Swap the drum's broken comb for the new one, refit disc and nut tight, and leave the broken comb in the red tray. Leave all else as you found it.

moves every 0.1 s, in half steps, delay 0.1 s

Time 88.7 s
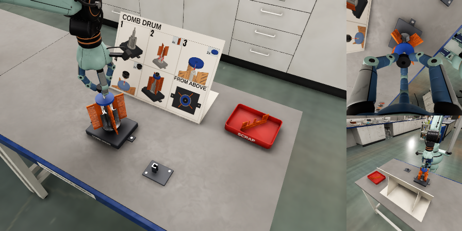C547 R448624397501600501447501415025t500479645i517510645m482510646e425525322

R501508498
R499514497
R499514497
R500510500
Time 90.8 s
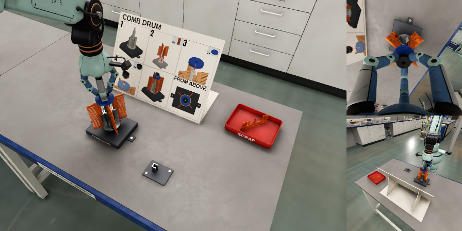C547 R448630397501600502423502436025t500479645i517510645m483510645e425526323

R500504500499608502500
R503504499499608502500i486494494
R501504498500610500500
R501504498500610500500
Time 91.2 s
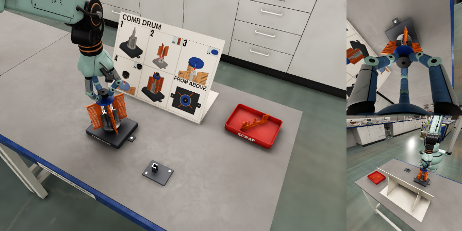C547 R448630397500600502401500510025t500479645i517510645m483511646e425526323

R501504498499608502500i486493493m514490492
R503504499499610502500
R503504499499612502500
R501504498500610500500
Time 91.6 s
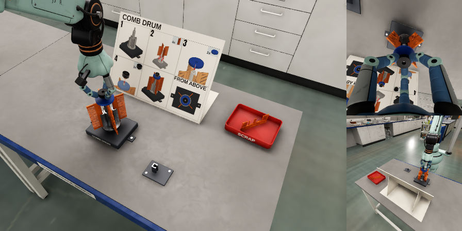C547 R448630397500600502431499572025t500479645i517511645m483511646e425527323

R501504498500612500500
R501504498499608502500
R502504497499610502500
R502504497499612502500
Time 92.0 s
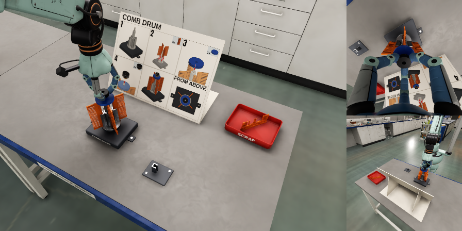C547 R448630397501600502505498600025t500479645i517511645m483511645e425527323

R501504498500610500500
R501504498500608500500
R499502497499610502500
R499504497499610502500
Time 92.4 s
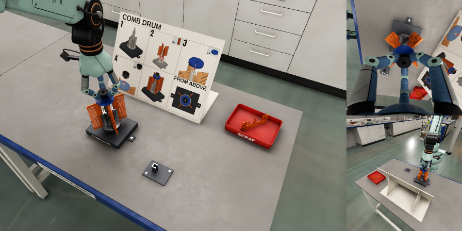C547 R448630398501600502582499557025t500479645i518510645m483511645e425527323

R499504497500610500500
R499502497498610499500
R499502497499610502500
R498504499500612500500
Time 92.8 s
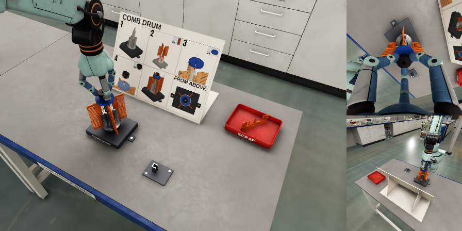C547 R448630397501600501598500480025t500479645i518510645m483511645e426527323

R498502499500610500500
R498502499500608500500
R498502499500610500500
R498502499500606500500
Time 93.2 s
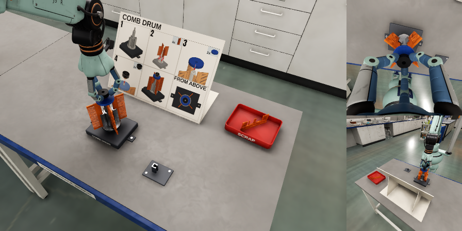C547 R449630397501600501560501420025t500479645i518510645m483511645e425527323

R500502500499592502500i484494493
R499502502499572502500
R499502502498540499500
hold
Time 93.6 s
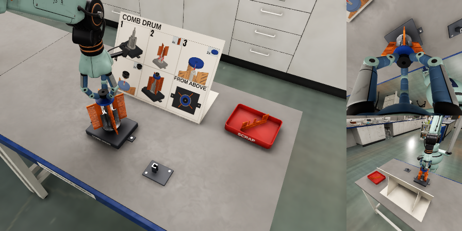C547 R448630397500600501493501400025t500479645i518511645m483511645e425527324

hold
hold
R500502500500496500500t500505498i492497497m507495497
R500502500500494500500t500501500i499500500m501500500
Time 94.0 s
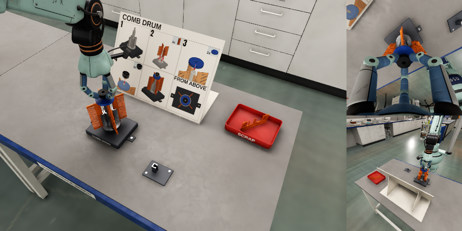C547 R448630397501600500491500400025t500479645i517511645m483511645e425527324

R499502502500492500500t500498500i502501500m498501500
R499502502500486500500t500497500i503501500m498502500
R500502500500464500500i502501500
R500502500500440500500
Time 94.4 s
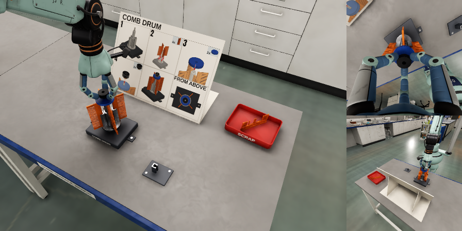C547 R448630397501600500506500400031t500476645i520512646m481512646e425527324

R500500500499418502500i501501500m498501500
R500500500499402502500t500499501i502501501m497501501
R500500500502394501500t500498501
R500500500502392501500i502501501
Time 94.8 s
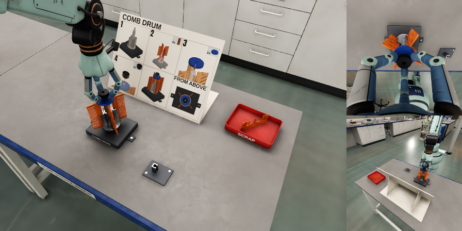C547 R448630397501600500561500421034t500475646i521513646m479513646e425527324

R500498500500392500500
R500500500500392500500t500499500m499500500
R500500500500392500500
R500500500500392500500i501500500
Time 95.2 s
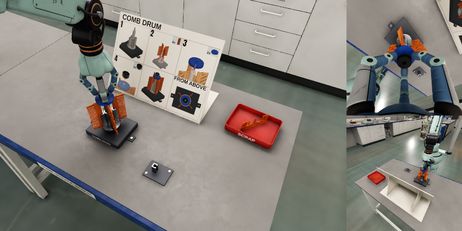C547 R448630397501600501600499501037t500473646i523513647m477513646e425527323

R500500500500392500500
R500500500500392500500
R500500500500390500500
R500500500500390500500
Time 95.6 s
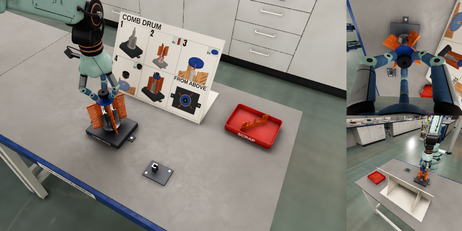C547 R448630397501600501575499566037t500473646i523513647m477513646e425527323

R500500500498390499500
R500500500498390499500
R500500500500392500500
R500500500499390502500
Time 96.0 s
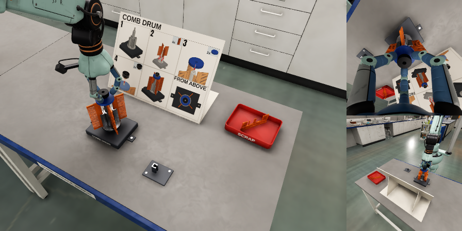C547 R448630397501600501492499600038t500473646i523513647m477513646e425527323

R500500500500392500500
R500500500500392500500
R500500500500390500500
R500500500500392500500
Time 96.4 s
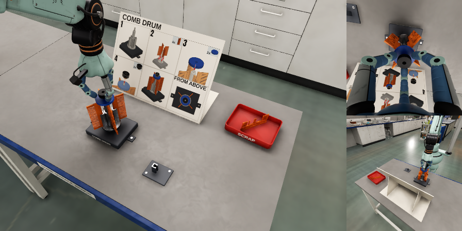C547 R448630397500600501423500563038t500473646i523513647m477513646e425527323

R500500500500390500500
R500500500500390500500
R500500500500390500500
R500500500500390500500
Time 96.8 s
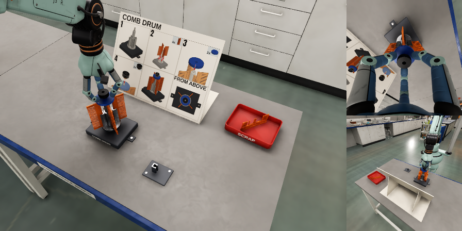C547 R448630397500600501400500496038t500473646i523513647m477513646e426527324

R500500500500390500500
R500500500500394500500
R500498500500410500500
R500498500500430500500
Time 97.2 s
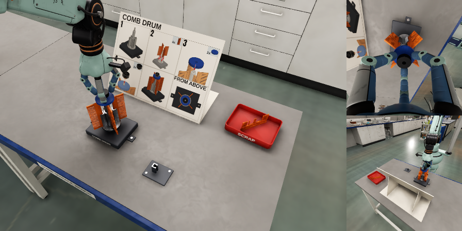C547 R448630397500600500438500422038t500473646i523513647m477513646e426527324

R500500500501460498500
hold
hold
R500500500499502502500t500504500i495497500m504498500
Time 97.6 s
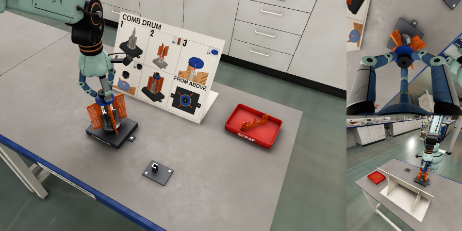C547 R448630397501600501453501412038t500473646i523513647m477513646e425527323

R500500500499504502500
R500500500500506500500t500504500m504498500
R500500500501510498500t500504500i495497500m504497500
R500500500500532500500t500499500m504497500
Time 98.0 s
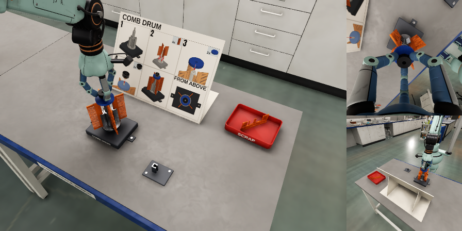C547 R448630397501600501449501414029t500477647i519511647m481512647e425527323

R500500500500556500500t500503499i495498498m504497498
R500500500500580500500t500508496i489495494m509494495
R500500500500600500500t500513494i483493490m515491491
R500500500500610500500t500513495i483493491m515490492
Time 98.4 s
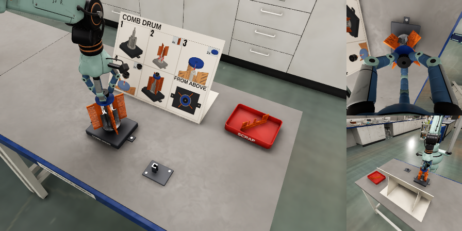C547 R448630397501600501416501447026t500478646i518509647m482511646e425527323

R500498500500610500500
R500498500500610500500
R500498500500608500500t500511495m514489492
R500498500500610500500
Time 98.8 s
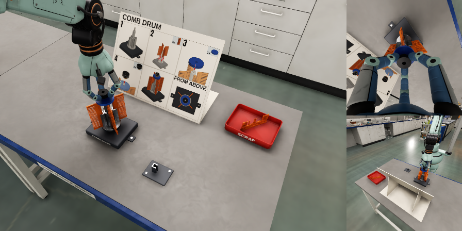C547 R448630397500600501403500525025t500479646i517508646m482511646e425527323

R502498501500610500500
R502498501500610500500
R502498501500612500500
R502498501500610500500
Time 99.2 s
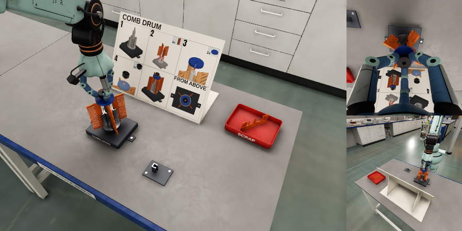C547 R448630397501600501463500593025t500479646i518508646m482511646e425527324

R500498500500608500500i483495492
R501498498500608500500
R503498499500610500500
R503498499500608500500
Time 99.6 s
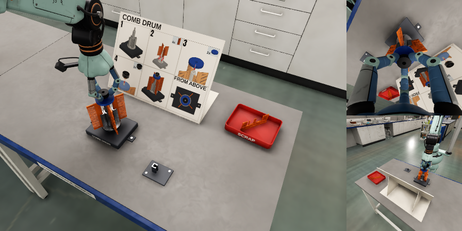C547 R448630397500600500542499591025t500479646i517509646m482511646e425527324

R501498498500608500500
R501498498500612500500
R501498498500610500500
R501498498501610498500i483495492m514488492
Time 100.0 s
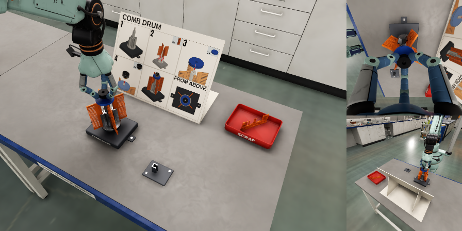C547 R448630398500600500591500541025t500479646i517509646m482511646e425527324

R501498498501610498500
R501498498500608500500
R499498497500608500500
R499498497500608500500
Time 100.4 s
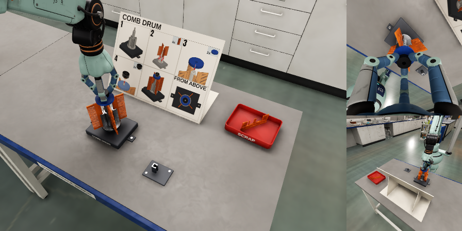C547 R448630398501600501588500452025t500479646i517509646m482511646e425527324

R499498497500610500500
R499496497500608500500
R498496499500606500500
R498498499500592500500
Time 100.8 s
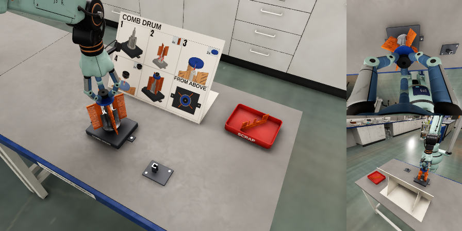C547 R449630397500600501525501403025t500479646i517509646m482511646e426527324

R498498499500570500500
R498496499500538500500
R498496499500514500500i483496492m514488491
hold
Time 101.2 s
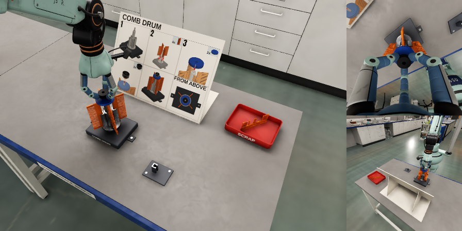C547 R449630397500600501492501400025t500479646i517509646m482511646e426527323

hold
R498496499500496500500t500506498i491498496m507494496
R498496499500494500500t500501500i500499500m501500500
R498498499500492500500t500498500i502501500m498501500
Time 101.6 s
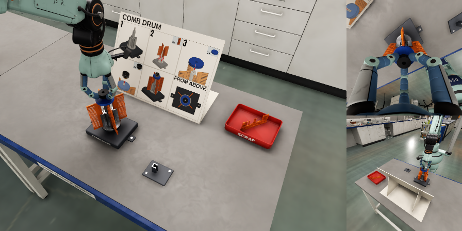C547 R449630397500600501494501400026t500478646i517510646m481511646e426527323

R498498499500486500500t500496500i504502500m497502500
R498498499500466500500
R500500500500442500500
R500500500500418500500i503502500m498501500
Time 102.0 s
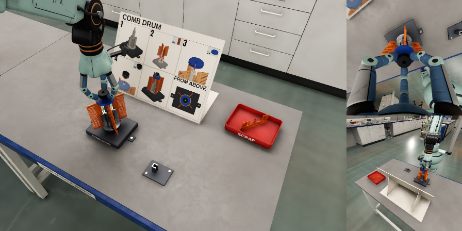C547 R448630397500600501512501401033t500475646i521511646m479512646e425527323

R500500500500400500500t500499500
R500500500500394500500
R500502500500392500500i501501500
R500500500500390500500
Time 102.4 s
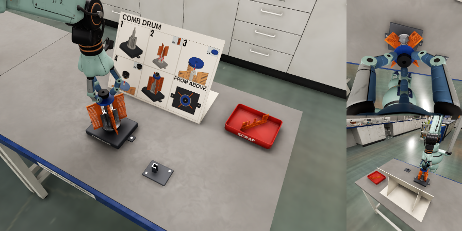C547 R448630397500600501583500444037t500474646i523513646m477513646e425527323

R500500500500392500500
R500500500500390500500
R500500500500390500500
R500500500500392500500
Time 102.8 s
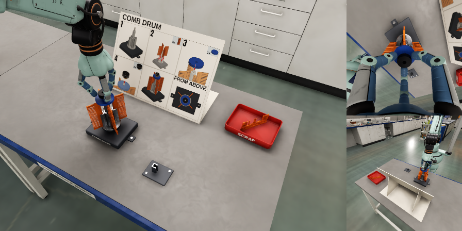C547 R448630397501600501599499511037t500474646i523513646m477513646e425527323

R500500500500390500500
R500500500500390500500
R500500500500392500500
R500500500500392500500
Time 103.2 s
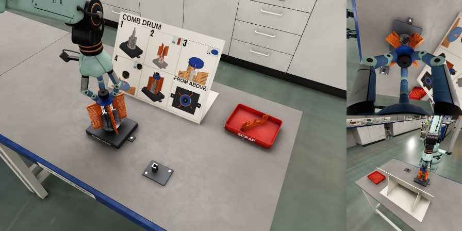C547 R448630397500600501552499585037t500474646i523513646m477513646e425527323

R500500500498390499500
R500500500498392499500
R500502500500392500500
R500502500500392500500
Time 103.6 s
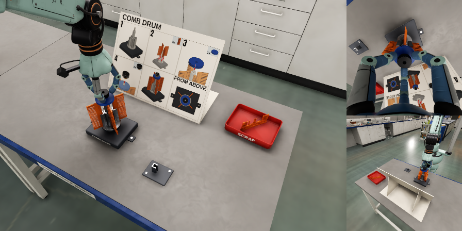C547 R448630397501600501472499596037t500474646i523513646m477513646e425527323

R500500500500392500500
R500500500500392500500
R500500500500394500500
R500500500498392499500
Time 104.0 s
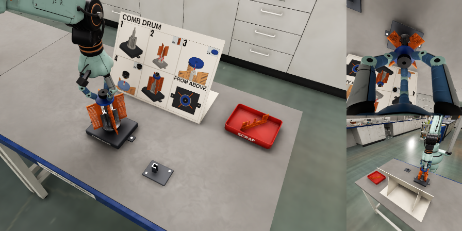C547 R448630397500600501416500554037t500474646i523513646m477513646e425527323

R500500500498392499500
R500500500500392500500
R500500500500392500500
R500500500500392500500
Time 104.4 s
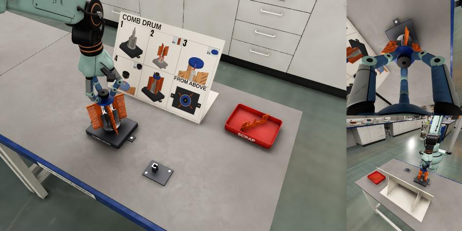C547 R448630397501600501403501476037t500474646i523513646m477513646e425527324

R500500500500396500500
R500500500500412500500
R500500500500430500500
R500500500500460500500
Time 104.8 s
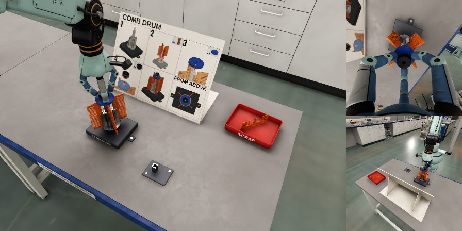C547 R448630397501600501442501418037t500474646i523513646m477513646e425527323

R500500500500486500500
hold
hold
R500500500500504500500t500504500i496498500m504498500
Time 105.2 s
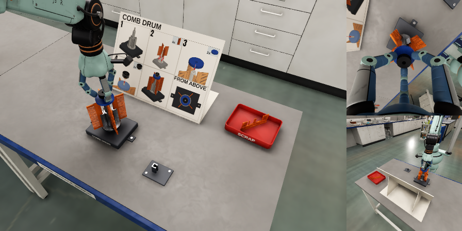C547 R448630397501600501452501412037t500474646i523513646m477513646e425527324

hold
R500500500500506500500t500504500i496498500m504498500
R500500500500510500500t500504500i496498500m504498500
R500500500500530500500t500504500i496498500m501500500
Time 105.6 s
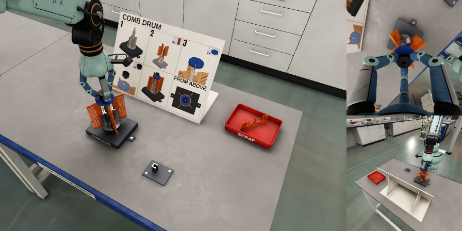C547 R448630397501600501448501415029t500477646i519511646m480512647e425527324

R500500500500556500500t500501499i498499499m502498499
R500500500500582500500t500504498i494497497m506495497
R500500500500600500500t500508497i490495495m511492495
R500500500500608500500t500510496i489494494m512491494
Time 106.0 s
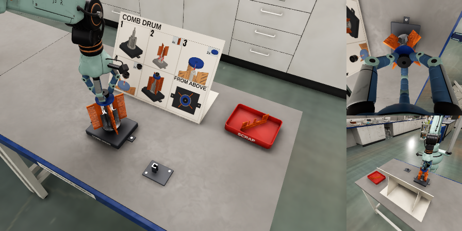C547 R448630397501600501415501447027t500478646i518510646m481512647e425527324

R502500501500610500500t500510496i488493494m513491493
R500500500500608500500t500511495i486492493m514490492
R500498500500610500500t500512495m515490492
R501498498500610500500
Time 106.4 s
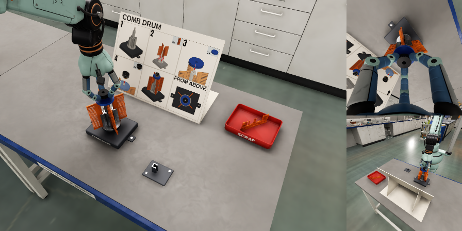C547 R448630398501600501407500536025t500479646i518510646m482511646e425527324

R501498498500610500500i486492493
R500498500500608500500
R500498500500608500500
R500498500500610500500
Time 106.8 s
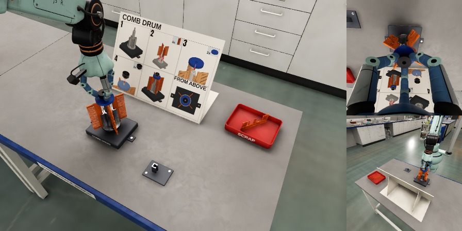C547 R448630398501600500463500593025t500479646i518510646m482511646e425527324

R500498500500610500500
R500498500500608500500m514489492
R500498500500608500500
R500498500501610498500
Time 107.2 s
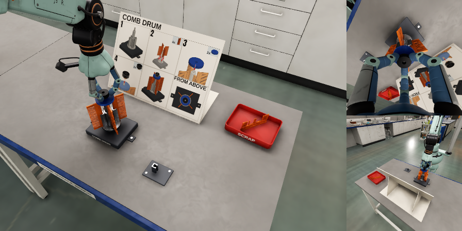C547 R448630398500600500533500594025t500479646i518510646m482511646e426527324

R498498499501608498500
R498498499502610501500
R500498500502610501500
R500498500500610500500
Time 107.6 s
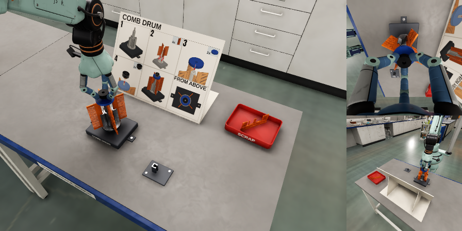C547 R448630397500600501591500541025t500479646i517510646m482511646e426527324

R500498500500612500500
R500498500500610500500
R500498500500610500500
R500498500500610500500
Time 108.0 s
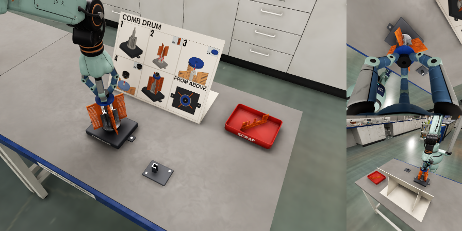C547 R448630397500600501592500461025t500479646i517510646m482511646e426527324

R500498500500608500500
R500498500498610499500
R500498500498608499500
R500498500501590498500
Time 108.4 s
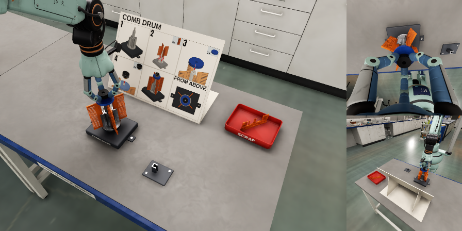C547 R448630397500600500525500403025t500479646i517510646m482511646e426527324

R500498500501572498500
R500498500500540500500
Rt500508496i491495496m509491495
hold
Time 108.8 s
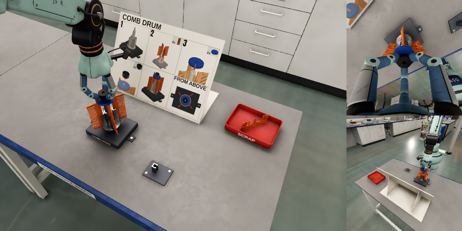C547 R448630397500600501492501400025t500479646i517510646m482511646e425527324

R500498500500500500500
Rt500506497i493496497m507493496
R500498500500498500500t500502499i498499499m503498499
R500498500500494500500t500499500i501501500m499501500
R500498500500492500500t500497500i503502500m497502500
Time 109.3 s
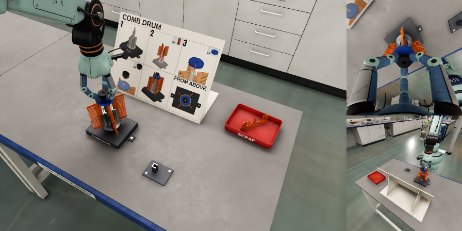C547 R448630397500600501492501400026t500478646i518510646m481511646e425527324

R500498500500486500500t500496500i503502500m497502500
R500500500500466500500i503501500
R500500500500444500500m498501500
R500500500500420500500i502501500
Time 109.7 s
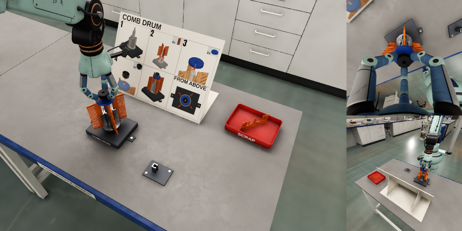C547 R448630397501600501507501400034t500474646i521512646m478513647e425527324

R500500500500400500500
R500500500500392500500t500499500
R500500500500392500500i501500500
R500500500500392500500
